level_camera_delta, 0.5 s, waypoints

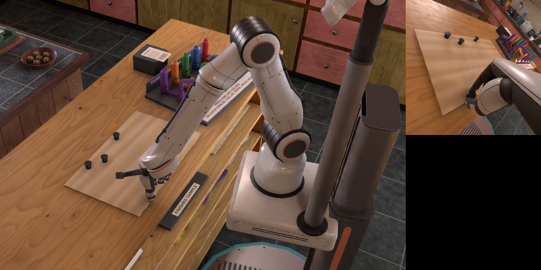R -117 1204 1092, 2 100 -4, -20 4 98, 4, tips 22 49 176, 22 85 178, 9 62 104, -14 57 92, -30 56 83. Base. Camera 1234, 3 65 76, 100 -5 0

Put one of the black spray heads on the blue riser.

R504477525500500500496t501511497i502489497m500500491r500501492l501502493 B500500500
